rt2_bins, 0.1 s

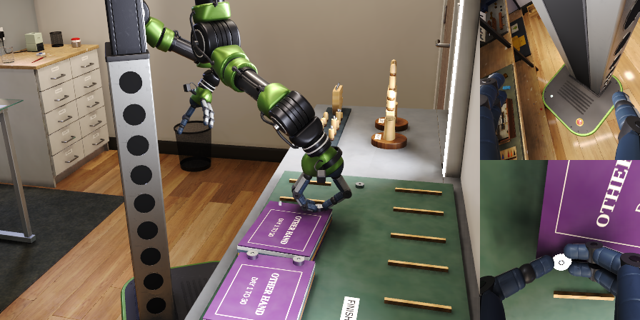R 253 -601 48, -4 2 -100, -95 30 5, 12, tips 0 -15 127, 12 13 130, -12 16 131. L 79 134 35, -36 -61 -70, -58 74 -35, 126, tips 0 75 145, 12 -74 147, -12 -74 147. Base. Camera -147 -1640 612, 20 91 -37, 97 -23 -4

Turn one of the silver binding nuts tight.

0 128 128 130 128 126 128 255 128 126 129 128 130 129 128 130 129 128 128 128 128 128 128 0 128 128 128 128 128 128 128 128 128 128 128 128
